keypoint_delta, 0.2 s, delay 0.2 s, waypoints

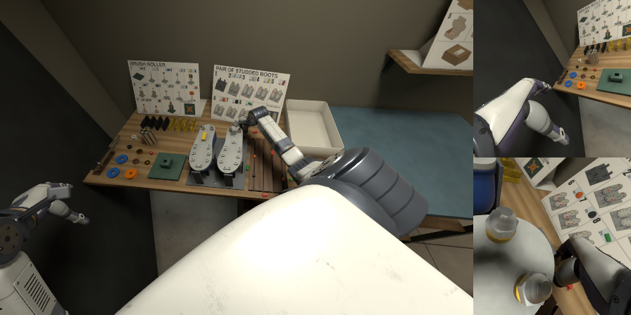R 40 654 647, 0 100 -1, -41 1 91, 4, tips 15 33 124, 15 60 125, 7 44 65, -10 41 57, -22 41 52. L -437 419 146, -5 98 20, 69 18 -70, 96, tips 15 12 123, 21 -106 124, 4 -106 125, -13 -107 122, -28 -104 102. Base. Head -40 54. Camera 672, 0 81 58, 100 0 0

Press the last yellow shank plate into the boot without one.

R510429480503500508500500496t501514496i502487496m500500499r500502498l500501498 L500499500501500498501502499 B500500500 E504500
